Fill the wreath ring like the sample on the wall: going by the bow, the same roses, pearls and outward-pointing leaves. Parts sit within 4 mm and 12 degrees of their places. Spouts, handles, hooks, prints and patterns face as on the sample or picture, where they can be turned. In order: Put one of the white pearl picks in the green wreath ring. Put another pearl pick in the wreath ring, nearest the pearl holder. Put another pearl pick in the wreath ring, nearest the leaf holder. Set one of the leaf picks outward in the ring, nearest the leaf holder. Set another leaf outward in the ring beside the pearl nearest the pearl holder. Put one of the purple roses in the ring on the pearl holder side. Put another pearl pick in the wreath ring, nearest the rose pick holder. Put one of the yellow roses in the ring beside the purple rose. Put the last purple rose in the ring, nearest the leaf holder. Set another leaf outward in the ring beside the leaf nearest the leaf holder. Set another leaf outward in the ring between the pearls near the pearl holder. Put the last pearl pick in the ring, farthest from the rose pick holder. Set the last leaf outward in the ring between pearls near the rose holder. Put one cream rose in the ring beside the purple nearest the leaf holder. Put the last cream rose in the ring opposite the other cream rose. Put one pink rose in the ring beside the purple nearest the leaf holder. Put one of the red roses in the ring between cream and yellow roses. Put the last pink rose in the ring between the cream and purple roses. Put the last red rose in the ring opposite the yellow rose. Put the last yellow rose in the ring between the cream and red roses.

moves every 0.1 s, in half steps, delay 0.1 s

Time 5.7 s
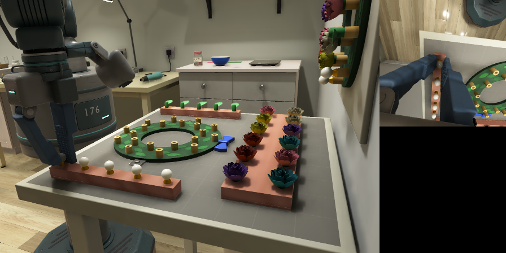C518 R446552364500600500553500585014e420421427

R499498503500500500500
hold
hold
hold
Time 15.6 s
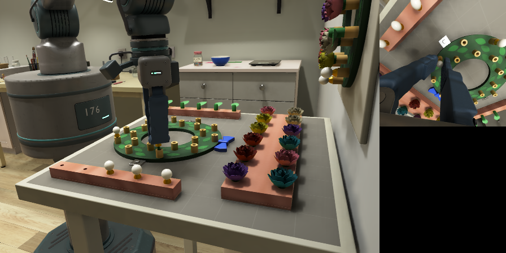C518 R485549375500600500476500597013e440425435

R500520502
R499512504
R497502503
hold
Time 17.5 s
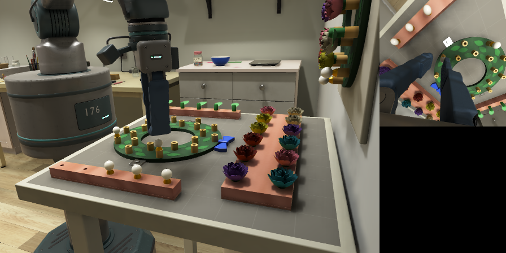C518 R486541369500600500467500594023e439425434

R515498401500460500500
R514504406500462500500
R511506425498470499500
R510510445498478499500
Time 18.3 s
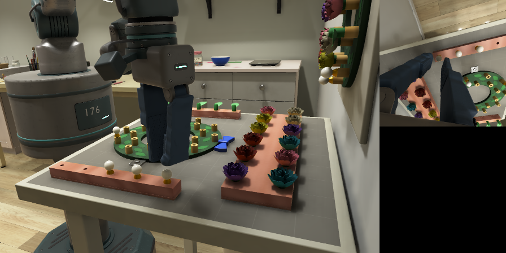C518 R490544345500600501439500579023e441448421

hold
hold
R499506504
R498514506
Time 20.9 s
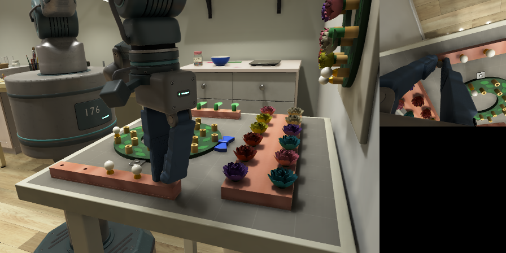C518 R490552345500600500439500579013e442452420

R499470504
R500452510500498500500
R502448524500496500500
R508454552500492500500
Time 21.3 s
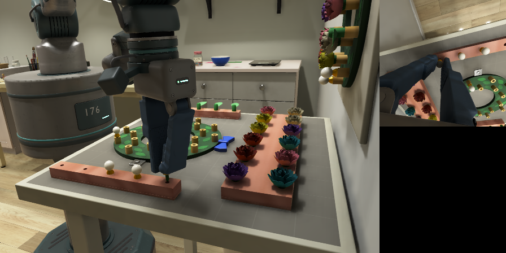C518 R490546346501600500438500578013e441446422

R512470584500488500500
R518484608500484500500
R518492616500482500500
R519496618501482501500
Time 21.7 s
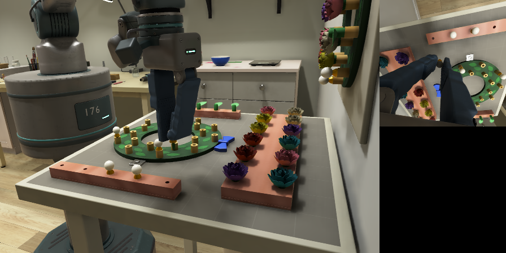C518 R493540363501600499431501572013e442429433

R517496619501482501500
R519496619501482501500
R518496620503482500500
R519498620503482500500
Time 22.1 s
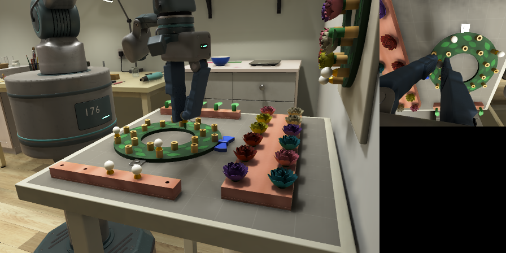C518 R497540387500600499422501563013e444418446

R518498618502482499500
R518500613500482500500
R517504604500484500500
R513510584503488501500
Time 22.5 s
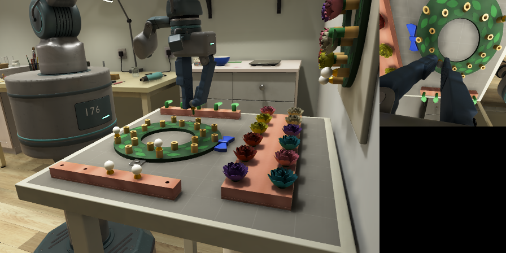C518 R501541411500600499415501552013e446411457

R509516562503492501500
R504516535502494499500
R503512517
R498506505
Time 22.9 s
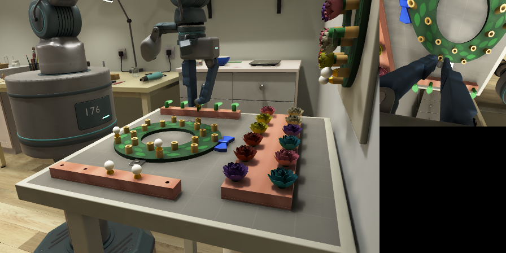C518 R503544422500600500412501547013e448411460

hold
hold
hold
hold
hold
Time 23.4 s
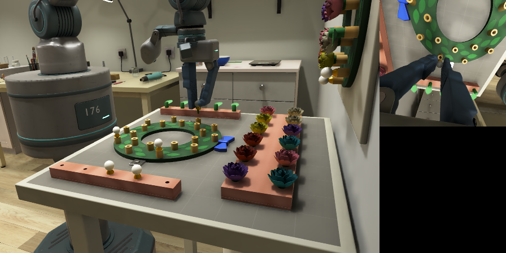C518 R503545422501600500412501547013e449411460

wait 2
R497506499
R497514499
R497518499
R500516500
R498516501
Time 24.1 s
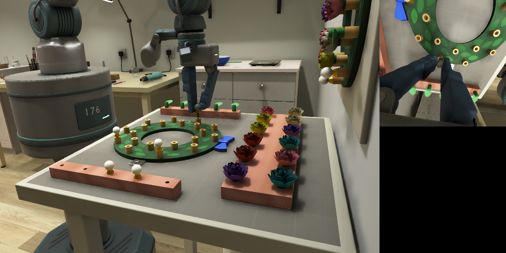C518 R503548422501600500412500547013e450413459

R498516501
R498518501
R498518501501500502500
R498510501
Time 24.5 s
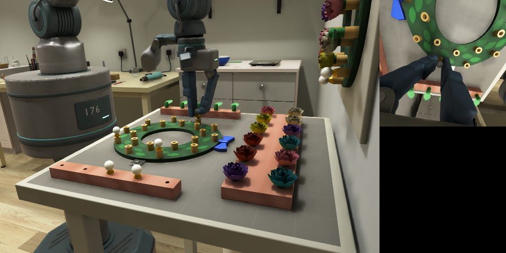C518 R503551422501600500412501547013e451415458

R498500501
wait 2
R496500502500500500510
R496500502500500500509
hold
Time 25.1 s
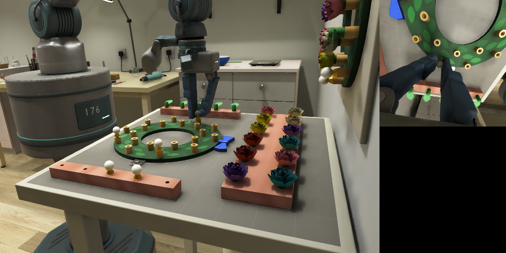C518 R503551422500600500412500547013e451415458

hold
hold
hold
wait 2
R497482504
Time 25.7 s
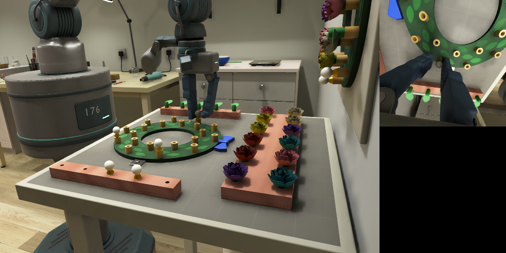C518 R502551422500600501412500547022e451415458

R497464504
R507452510500498500500
R522454515500496500500
R549468528500492500500
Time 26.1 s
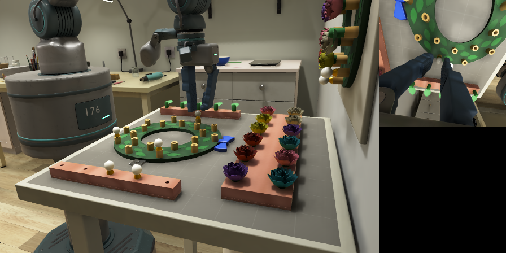C518 R503544423500600500411500546022e449411461

R568484539500488500497
R579498546500486500500
R573502543500488500500
R559508535500490500500
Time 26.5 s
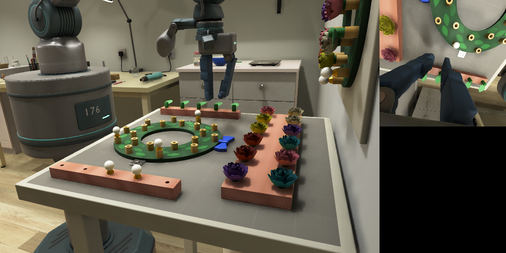C518 R518542431500600500408500539019e456415466

R544510527499492498500
R526510516
R511506506
hold
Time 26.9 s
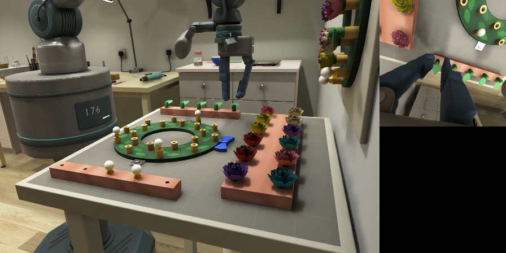C518 R526544436500600500406500535019e460418467

hold
R498498501
hold
R498498501500498500500
R498506501500494500500
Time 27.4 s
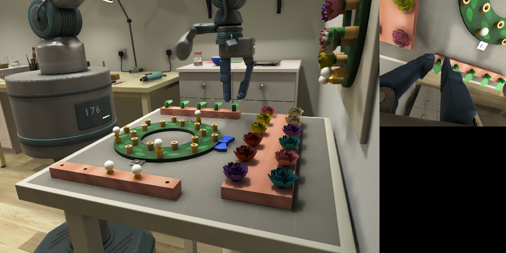C518 R526545436500600500406500535019e460418467

R496514501500490500500
R498522501
R498524501
R500522500
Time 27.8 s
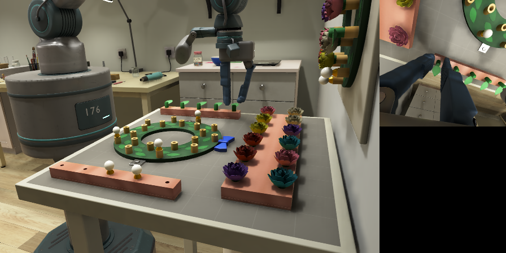C518 R526548436500600500405500530019e462421467

R500518500
R502510499
hold
R500498500
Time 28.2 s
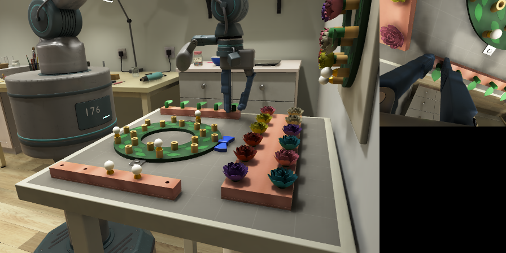C518 R526552436500600500405500530019e463422466

R500498500500500500489
hold
hold
hold
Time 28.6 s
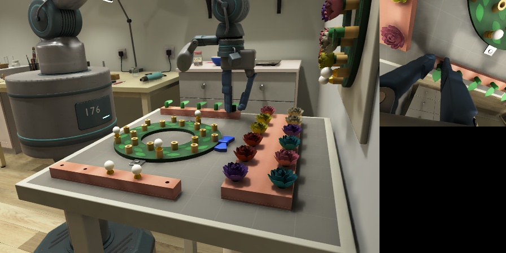C518 R527552435500600500405500530011e464423466

hold
hold
R498498501500500500497
hold
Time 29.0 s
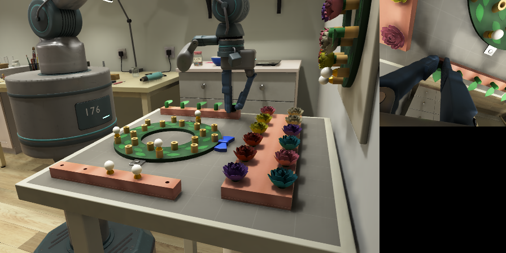C518 R527552435500600500405500530010e464423466

hold
R498484501
R496470501
R491454499500498500500
R479448494500496500500
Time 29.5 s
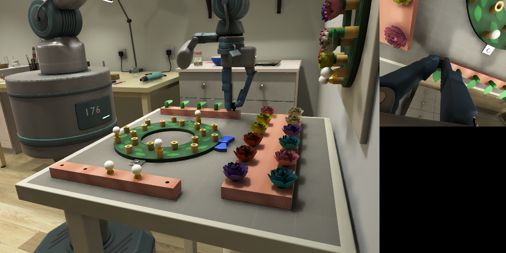C518 R526548436500600500405500530010e461420467

R450456486500492500500
R419470481500486500500
R397484475500482500500
R390494472500482500500
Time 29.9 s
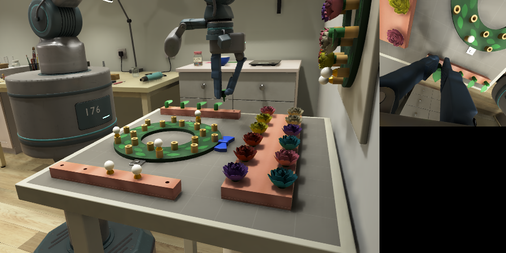C518 R515541432500600500403500522010e451411466

R390502472500482500500
R398506476500484502500
R418510479500488502500
R440516485500490502500
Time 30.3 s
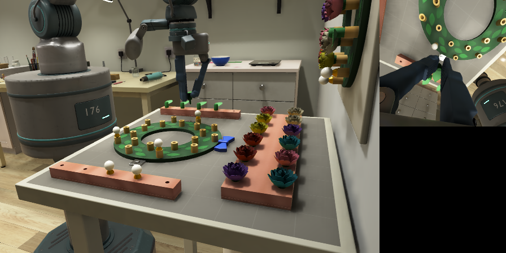C518 R493542427501600501401500510010e442405463

R463516493
R484512497
R494506500
hold
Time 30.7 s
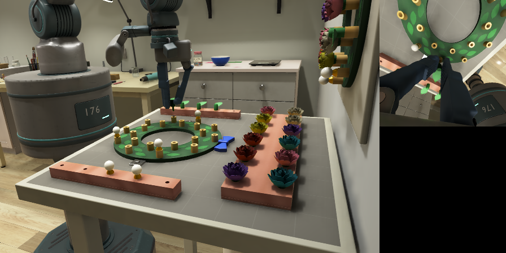C518 R487545425500600501400500507010e441405461

hold
hold
R500506502498498500500
R500514502
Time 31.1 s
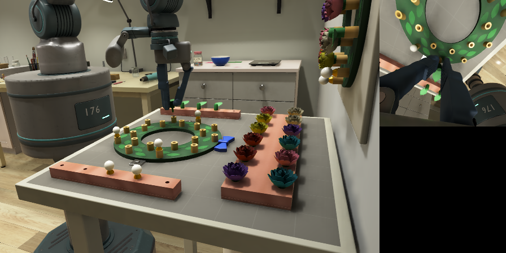C518 R487546425500600500400500507010e441406461

R500518502
R500516500
R498516502
R498516502
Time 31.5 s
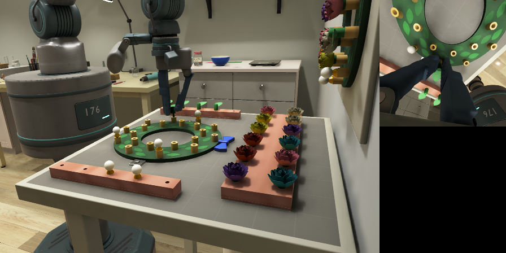C518 R487550425500600500400500506010e443408460

R498516502
R498516500
R498508500
R496500500
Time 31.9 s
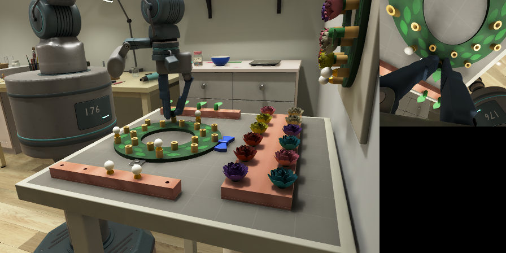C518 R487551425500600500400500506010e444409459

hold
hold
R498498502
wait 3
R498498500500500500508
hold
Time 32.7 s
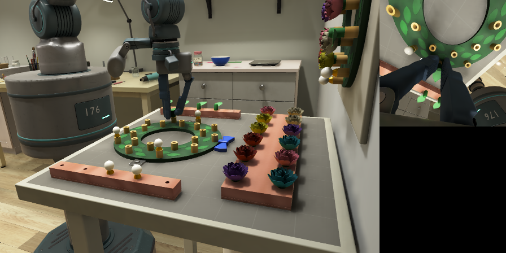C518 R487551425500600500400500506010e444409459

hold
hold
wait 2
R496482502
R494466504500502500500
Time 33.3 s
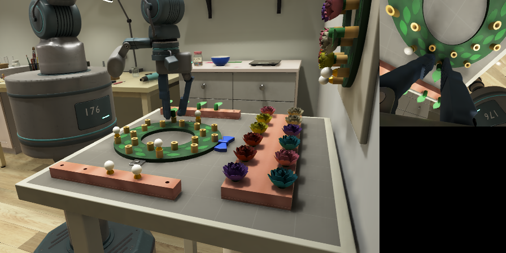C518 R487551425500600500400500506018e444408459

R501452512500508500500
R514452523500518500500
R532466543500532500500
R546484561500546500500
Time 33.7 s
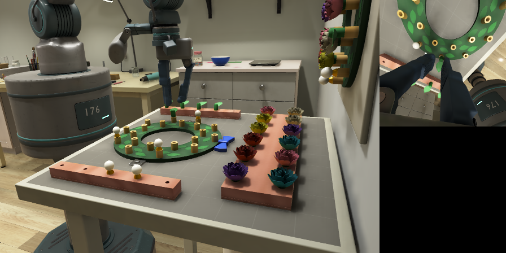C518 R489542430500600500402500519018e441403465

R552498569500554500500
R551502566499552498500
R540506555501542497500
R528510542502532499500
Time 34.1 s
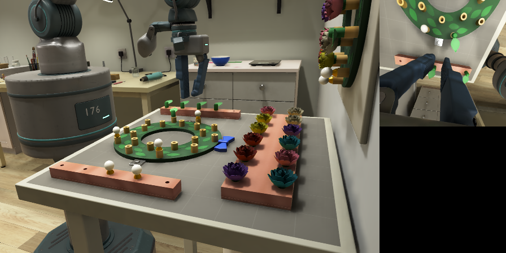C518 R500542443500600499415500552018e446404472

R515510524502518499500
R507508510502508499500
R501502504
R498500501
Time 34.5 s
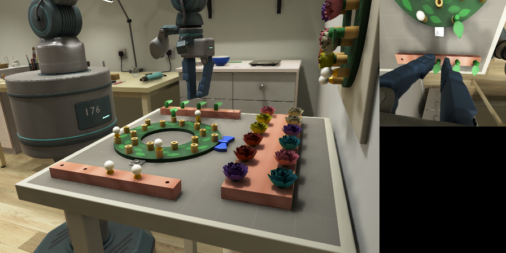C518 R502545446500600500420500560018e449406472

hold
hold
R498506501
R498514501
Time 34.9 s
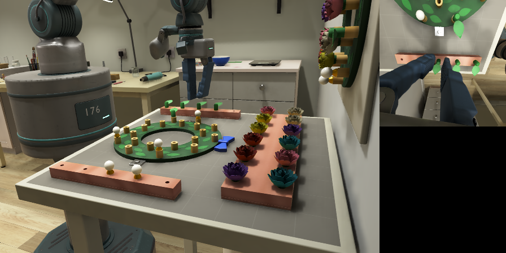C518 R502545446500600500420500560018e449406472

R498522501
R498526501
R500524500
R502518499
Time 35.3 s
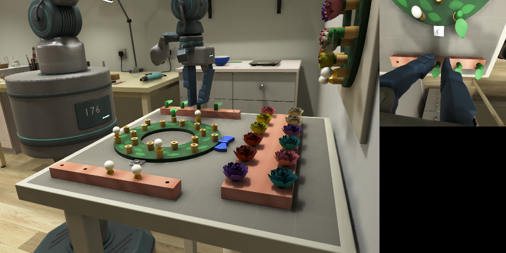C518 R502550446500600500420500559018e452409471

R502510499
R500504497
hold
R500498500500500500490
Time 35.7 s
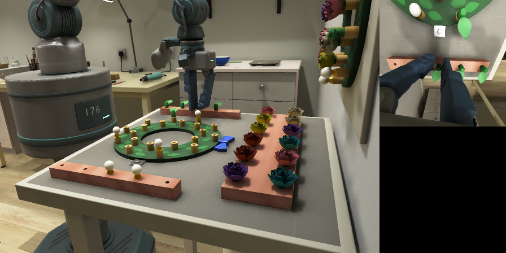C518 R503552446500600500420500559018e453410470

hold
hold
hold
hold
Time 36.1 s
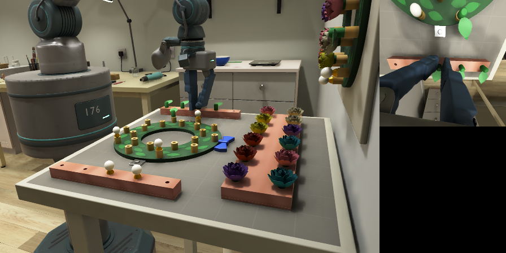C518 R503552446500600500420500559010e453410470

hold
R497498500499500498497
hold
hold
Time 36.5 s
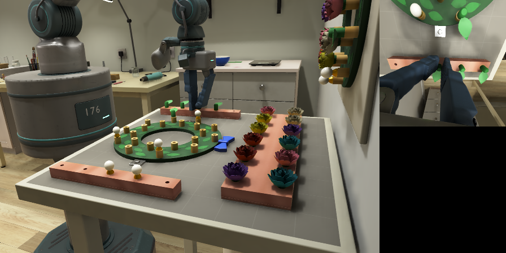C518 R503552445500600500420500559010e453410470

hold
R498486501
R498470501500502500500
R498454494500506500500
R498448484500514500500
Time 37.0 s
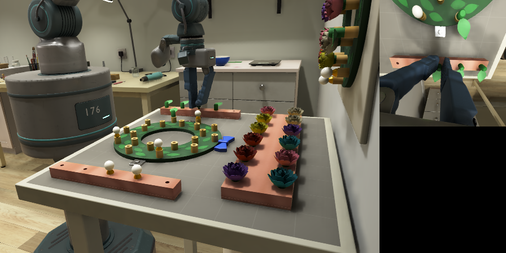C518 R503548445500600500420500560010e450407471

R498456458500534500500
R497472433500556500500
R497488412500574500500
R497494404500582500500
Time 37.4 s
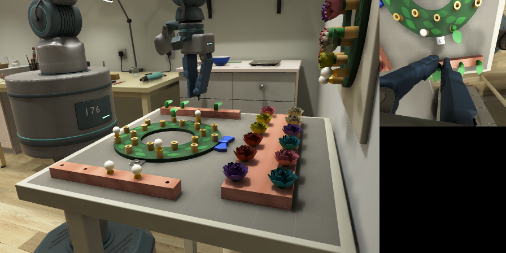C518 R503541435500600500441500581010e447407467

R495498401500584500500
R495498403500584500500
R495498402498584500500
R497496401498584500500
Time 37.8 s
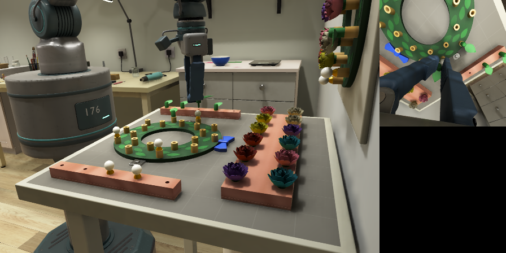C518 R502541415500600501498499600010e447412456

R496498402498584500500
R495498405498584498500
R497502409497580499500
R498504416497572499500
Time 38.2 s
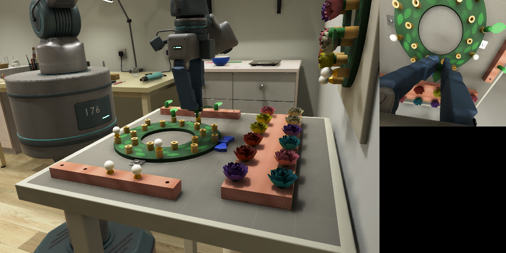C518 R502541394500600500556500583010e447420446

R498512433497558500500
R498516451499542499500
R497516475498524499500
R498510489498512499500
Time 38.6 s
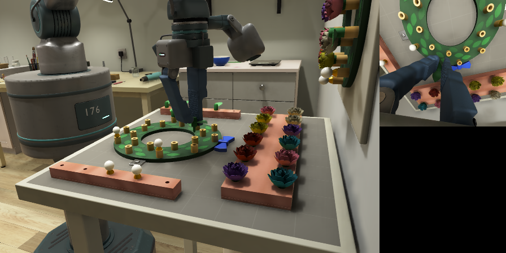C518 R502544381500600500583500556010e447427439

R499502497
hold
hold
R500498504
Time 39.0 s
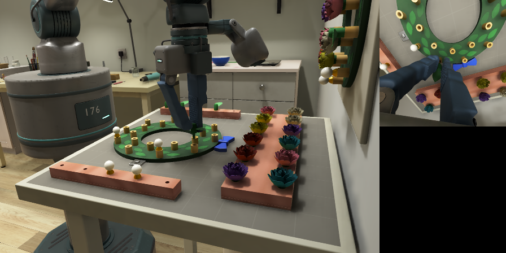C518 R501545380500600500585500553010e447428439

hold
hold
hold
R500496504
hold
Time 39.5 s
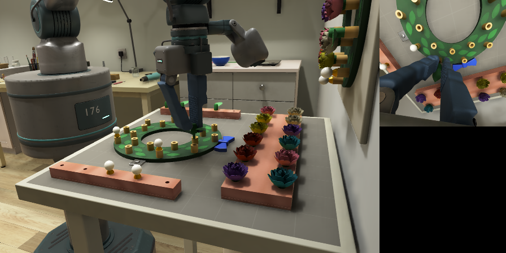C518 R501545380500600500585500553010e448428439

hold
R501498503
hold
R499502502
R499510502
R499516502
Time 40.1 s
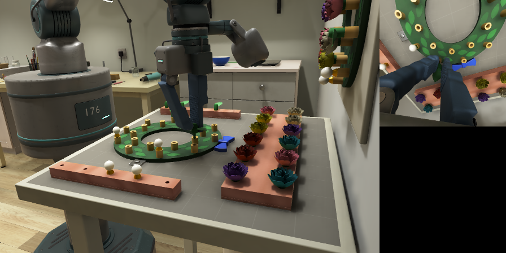C518 R502546380500600500585500553010e448428439

R499518502
R499516502
R498516503
R498516503
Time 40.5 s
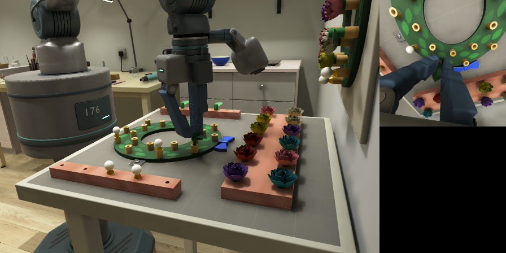C518 R502550380500600500585500553010e449430438

R498518503
R500514504
R500504504
R500500504
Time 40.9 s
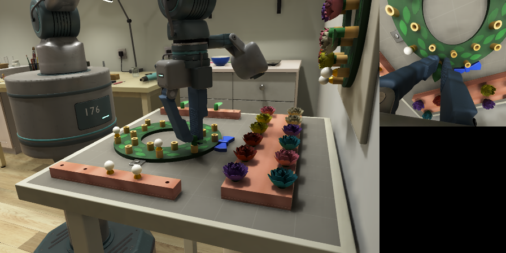C518 R502551380500600499585500553010e449431437

hold
hold
R499496502
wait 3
R501496503498500499508
hold
hold
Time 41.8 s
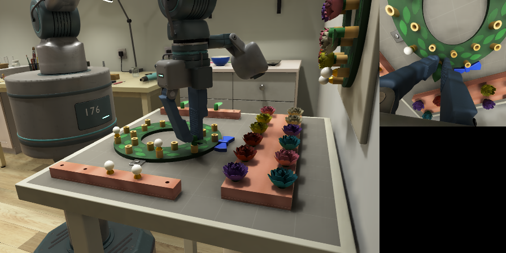C518 R502551380501600499585500553017e449431437

R498498503
hold
hold
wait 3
R497498501502500501500
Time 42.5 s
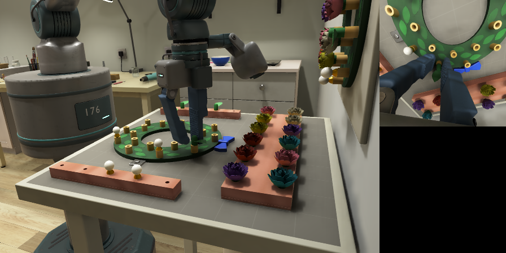C518 R502551380501600499585500553018e449430437

hold
hold
hold
R502480504
R505462503
